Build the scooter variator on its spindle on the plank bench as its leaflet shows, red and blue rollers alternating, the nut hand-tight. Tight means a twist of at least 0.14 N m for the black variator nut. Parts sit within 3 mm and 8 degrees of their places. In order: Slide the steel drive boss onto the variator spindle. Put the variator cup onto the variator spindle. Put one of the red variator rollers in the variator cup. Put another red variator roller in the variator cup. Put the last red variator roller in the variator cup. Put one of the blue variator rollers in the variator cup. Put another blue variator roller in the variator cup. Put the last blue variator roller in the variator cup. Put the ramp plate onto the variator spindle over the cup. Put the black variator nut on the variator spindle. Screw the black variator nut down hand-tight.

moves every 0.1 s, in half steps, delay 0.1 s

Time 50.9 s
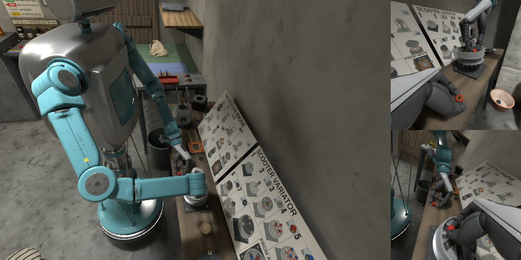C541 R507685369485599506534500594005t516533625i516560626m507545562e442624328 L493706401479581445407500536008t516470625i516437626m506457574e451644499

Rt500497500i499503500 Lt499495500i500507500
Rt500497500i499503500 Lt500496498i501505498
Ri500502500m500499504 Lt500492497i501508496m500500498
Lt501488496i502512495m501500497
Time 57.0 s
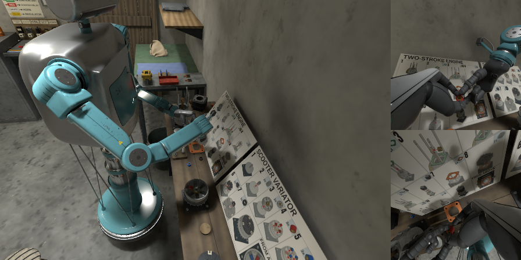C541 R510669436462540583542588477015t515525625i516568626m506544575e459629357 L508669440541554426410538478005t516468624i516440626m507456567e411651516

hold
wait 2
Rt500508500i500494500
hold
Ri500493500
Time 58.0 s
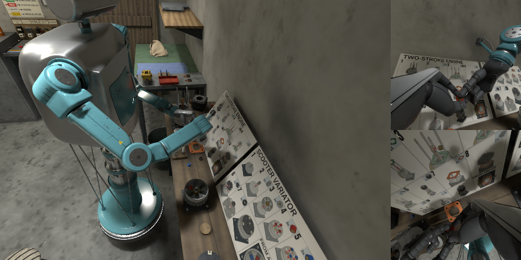C541 R510669436462540583542588477003t515534625i515560627m506544575e459629357 L508669440541554426410538478005t516468624i516440625m507456567e411651516

Rt501508497i502492497m500500497
Rt501512496i502490496
Rm500500497
R500500500i501489496m500500497
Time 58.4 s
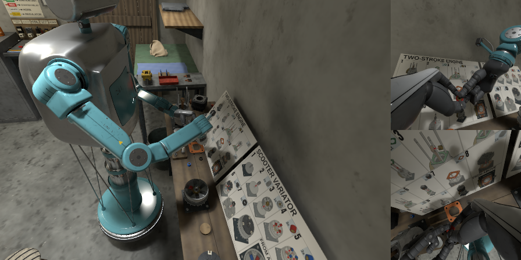C541 R510670436462540583542588477001t515535624i516559626m506544572e459629357 L508669440541553426410538478005t516468624i516440625m507456567e411651516

Rm500500497
Rm500500497
hold
Rm500500497
Lt500496499i501504499
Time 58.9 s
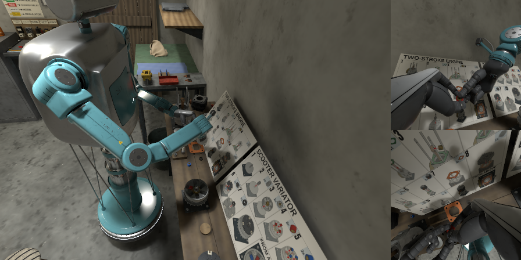C541 R510670436462540583542588477002t515535624i516559625m507544567e459629357 L508669440541553426410538478005t516468624i516440625m507456567e411651516

Lt500499500i500501500
Rm500500497 Lt500501500i500499500
Lt500501500i500499500
Lt500502500i500498500
Rm500501498 Lt500503500i499497500
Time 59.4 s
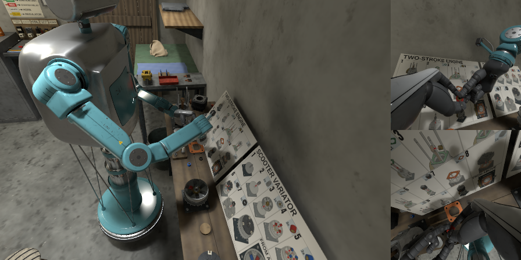C541 R510670436462540583542588477002t515535624i516559625m507544564e459629357 L508669440541554426410538478007t516470625i516438626m507456567e411651516

Lt500506500i499494500m500500501
Lt500504500m500501503
Lt499502500m500502504
Lm500501504
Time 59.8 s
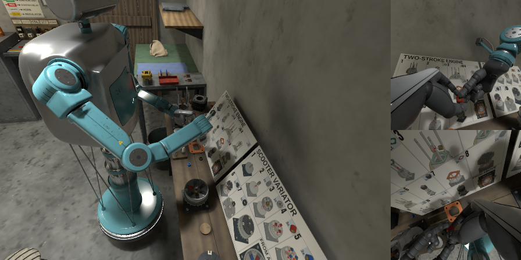C541 R510670436462540583542588477002t515535624i516559625m507545563e459629357 L508669440541554426410538478015t516475625i515433626m507456569e411651516

Lm500501503
Lm500500502
Lm500500502
hold
Lm499499501
Lm499499501
hold
R502498495 L498494505
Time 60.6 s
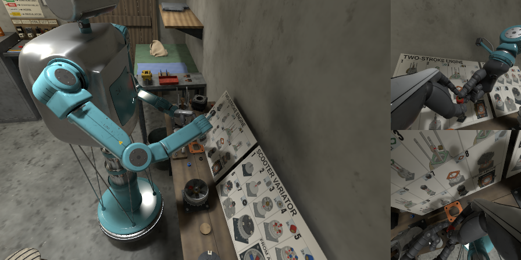C541 R510670436462540583542588477002t515535624i516559625m507545563e459629357 L508669440541554426410538478015t515475625i515432626m506457574e411651516

R505494487497500499500 L496486512
R509486475491500493500 L498468522501494502500
R511482463483502490500 L506448530502488504500
R510480452475502487500 L515428541503482507500
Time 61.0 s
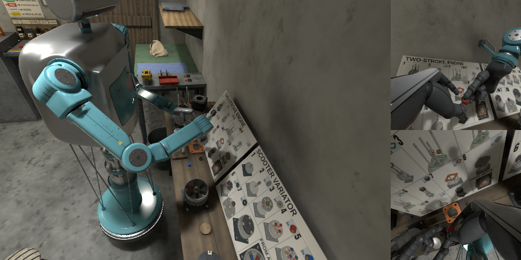C541 R511668433463545581545585474002t515535624i516559625m507545563e460627354 L508665443542554427410537475015t515475625i515432626m506457574e411650520

R509482444472502484500 L524418553505476511500e533492527
R507488434468504481500 L530424566505472513500e535492522
R504496427468504481500 L532434576506468515500e534494514
R504500420468504481500 L532448586505468517500e533494512
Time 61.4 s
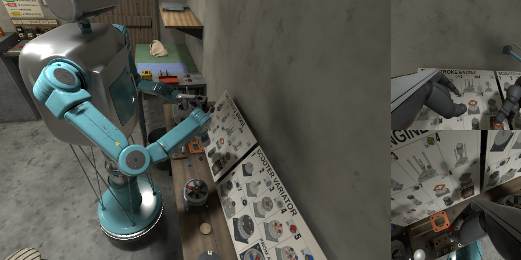C541 R514666420472565571554572455002t515535624i516559625m507545563e459623346 L514649456550560437413531461015t515475625i515432626m506457574e418649525

R502506417466504482500 L533462595505468517500e533492517
R501510415466504482500 L533478601505468517500e530488520
R501512415468504481500 L534488603505470517500e527486523
R501518413468506481500 L532500602505472517500e523484525
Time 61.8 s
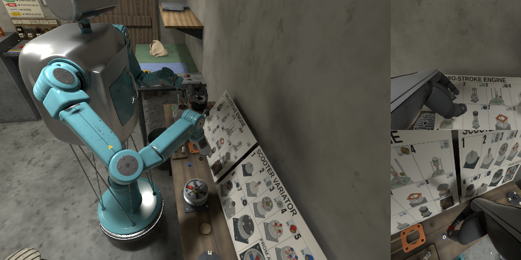C541 R515668399486584552562548438002t515535624i516558625m507545563e455620337 L521642479554569453422521441015t515474625i515432626m506457574e424646529

R500522416466506482500 L530510602506472519500e521484524
R500522422466506482500 L530520602504472520500e518486523
R500524428468506481500 L530528602504474520500e517486521
R502526436468506481500 L528536599506474519500e516488517
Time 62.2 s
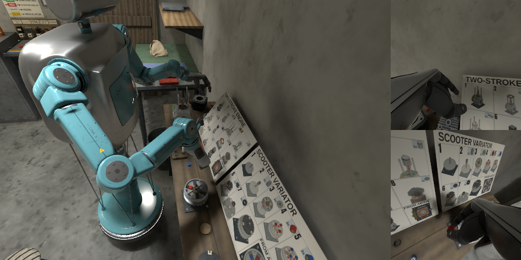C541 R515672384499594533563527427002t515535624i516558625m507545563e450619330 L527645498552577463431513429015t515474625i515432626m506457574e428643534

R503526445469506483500 L528542594506474519500e516488513
R505528455475504487500 L528550592504476520500e519488509
R506528467481504491500 L527556591505476522500e522490506
R504526479489502494500 L525562585507476521500e524492501
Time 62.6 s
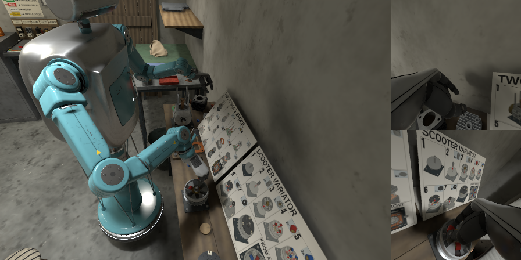C541 R517678372510598514563505422002t515535624i516558625m507545563e448620330 L532655518546585474443506418015t515474625i515432626m506457574e432640537

R502524490 L523568581507476521500e527494497
R500520496497500499500 L523574575505478522500
R500512500 L523580571505478522500
R500506500 L521586565507478521500
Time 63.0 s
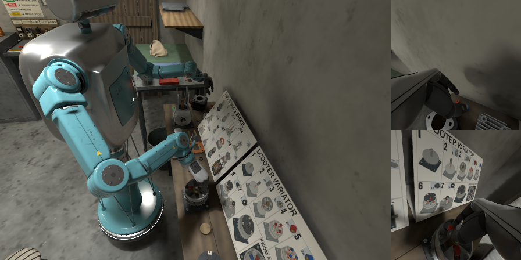C541 R517683370513599510562500422002t515535624i516558625m507545563e448621330 L537672537534593485458501409015t515474625i515432626m506457574e439639535

L518588560506480519500
R500500500 L517588551506484515500
L516584543505488513500
L511568532504492509500
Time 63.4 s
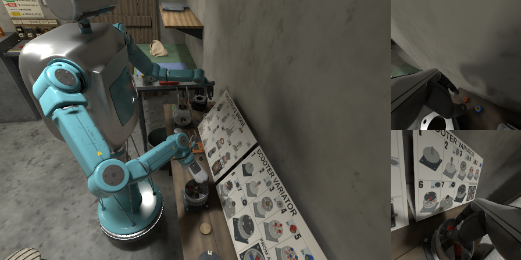C541 R517683370513599510562500422002t515535624i516558625m507545563e448622330 L540691549523597492470499405015t515474625i515432626m506457574e448638530

L508546518
L503522507
hold
L500500500
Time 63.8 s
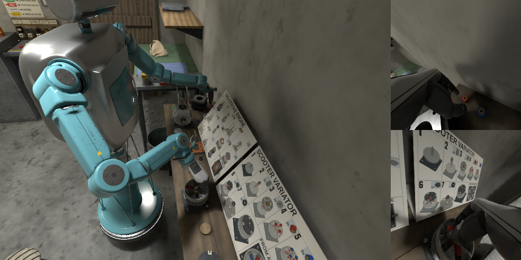C541 R517683370513599510562500422002t515535624i516558625m507545563e448621330 L541697551521597493471500404015t515474625i515432626m506457574e451637528

hold
hold
R500504500502500499500t502511497 L503506503
R502506499 L508514508
R502510499 L511522511501500502500
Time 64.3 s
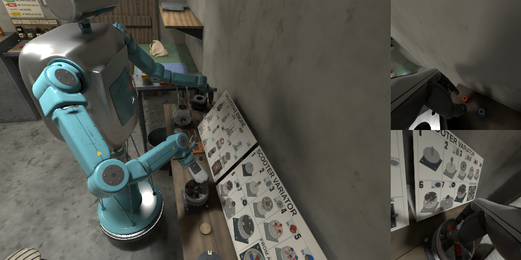C541 R517684370513599511562500422002t515535625i516558625m507545563e447622330 L542698552522597493471500404015t515474625i515432626m506457574e452637527

R501510502 L512528512
R500510500 L510528509
R500506500 L505524502
R500504500 L504520498
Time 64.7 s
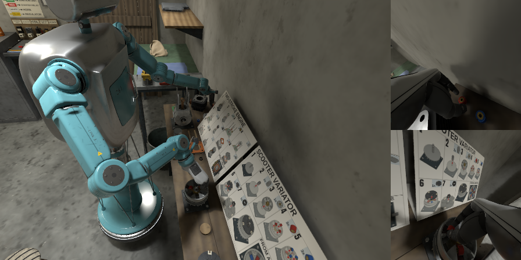C541 R517685370513599511562500422002t515534625i516558625m507545563e447622331 L544704554521598493471500404015t515474625i515432626m506457574e457635525

L504514498
hold
L500502500
hold
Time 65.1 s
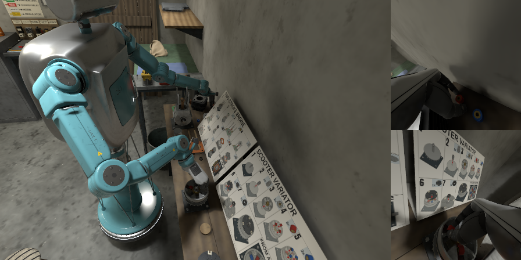C541 R517686370513599511562500422002t515534625i516558625m507545563e447622331 L544706554521598493471500404015t515474625i515432626m506457574e458634524

hold
Rt501506498i501495498 Lt500494500i500507500
Rt501500500i500499500
Rt500499500i500501500 Li500507500
Rt500498500i500501500 Lt500495500i501508500
Rt500498500i500502500 Lt500495500i501507500
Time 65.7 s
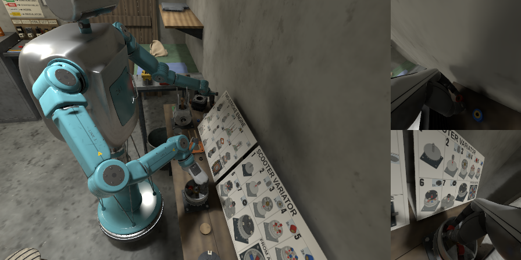C541 R517686370513599511562500422005t516533625i516560626m507545563e447622331 L544706554521598493471500404007t515469625i515438626m506457574e458634524

Rt500497500i500503500 Lt500498499i501505498
Lt500494498i501507497m500500499
Rm500499504 Lt501489496i502511495m501500497
Lt501488496
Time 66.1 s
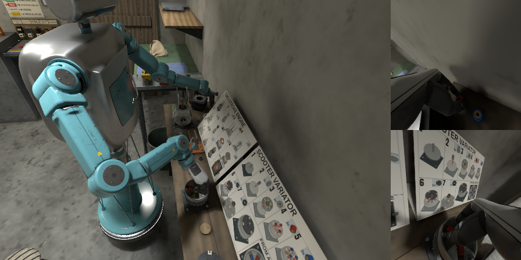C541 R517686370513599511562500422009t515530625i516563626m507545563e447622331 L544706554521598493471500404005t515469625i516440626m506456574e458634524

Lt501487497m500500497
Rm500499506 Lt501489497m500500497
Li501511497m500500497
Rm500500505 Lm500500497
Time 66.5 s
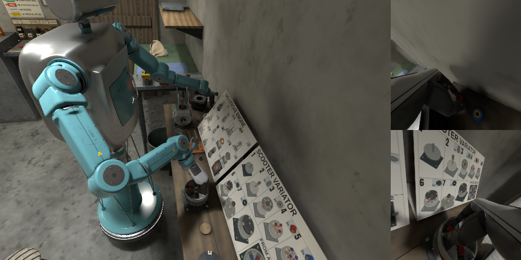C541 R517686370513599511562500422008t515530625i516563626m507543569e447622331 L544706554521598493471500404005t515468624i516440625m506456570e458634524

hold
Rm499500502 Lm500500497
L500498500
R499492498 L500490500
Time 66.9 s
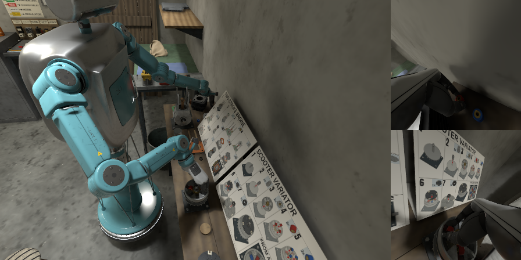C541 R517686370513599511562500422008t515530625i516563626m506543572e447622331 L544706554521598493471500404005t515468624i516440626m507456567e458634524

R497484499 L499480498501500497500t501489497m500500497
R498470505504500500500e505484491 L497458493500506496500
R501460517508502503500m500501501 L494436485500510496500e459510537
R504452535516504508500 L489416474500516494500m500499499
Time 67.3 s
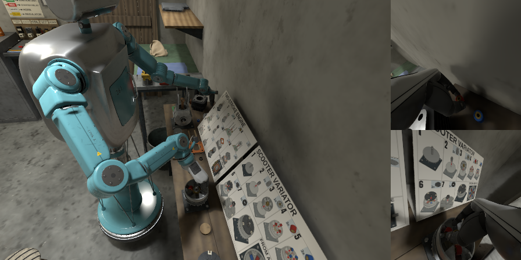C541 R517681370513598513562502422008t515530625i516563626m506543573e448620330 L544699553523597493469501405005t515468624i516440626m507456564e452636528

R506452556524506512500 L485408463499520492500
R508450570531508513500m500500501 L483406453497522488500
R507454579534508514500 L480410446497522488500
R508458586535506516500e532498534 L476416438498522490500
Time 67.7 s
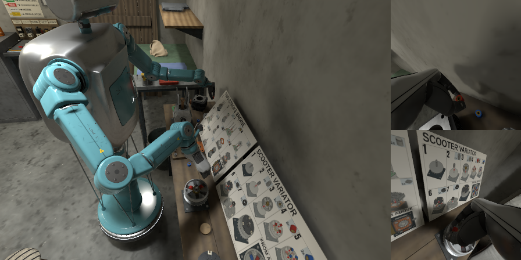C541 R518670386505594533557525421009t515530625i516563626m506544574e453620334 L540678543529595489454504411005t515468624i516440626m507455563e442638536

R507464590535504516500e533500538 L475422430498522490500
R504470594535502516500e528506542 L473428425497522488500
R500476598535502516500e524510546 L471436419495522489500
R496482599533500517500 L469442415495522489500
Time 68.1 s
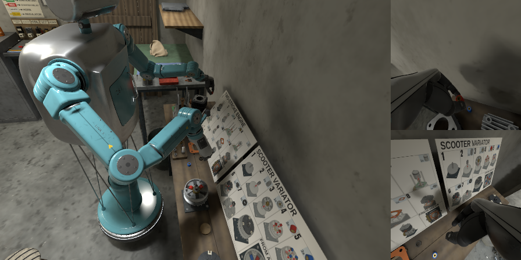C541 R518663406495583555550550429009t515530625i516563626m506544574e459620343 L535663527535592482441507419005t515468624i516440626m507455563e436638538

R493490603531496517500 L469448411495524489500e484504502
R487498603529492518500 L468454407495524487500e485506500
R482504603525488518500 L465460406495522487500
R475512597520488516500 L464466404495522487500
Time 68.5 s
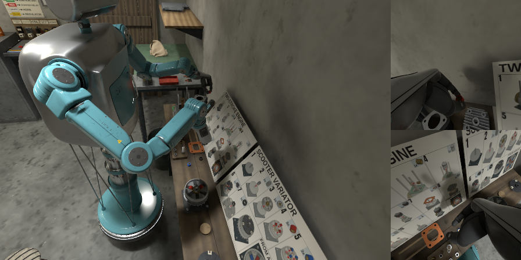C541 R516661425484570569546567442009t515530625i516563626m506544574e463623355 L529654510539589475431510428005t515468624i516440626m507455563e432640538

R472516588514490514500 L464472402495524487500
R475516565508494508500 L463480401495524487500
R481512543503496503500 L463488401494524485500e481516480
R489506520 L463496401493526483500e475514482
